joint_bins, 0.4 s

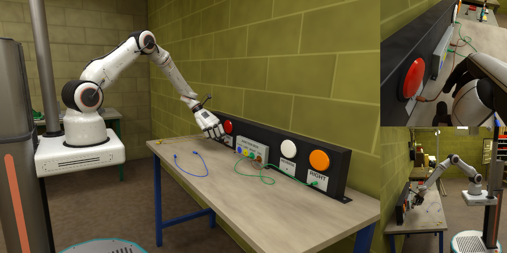R joints -22 47 89 -72 62 144, 748 98 65, 44 3 -90, -2 -100 -5, 10, tips 24 44 155, 25 89 157, 9 62 105, -14 57 94, -30 56 84. Torso joints 526. Base. Camera 23 -972 452, 44 87 -24, 89 -45 1

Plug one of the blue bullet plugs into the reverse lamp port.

129 123 136 126 119 124 19 128 128 128 128 128 128 128 128 128 128 128 128 128 128 128 128 128 128 128
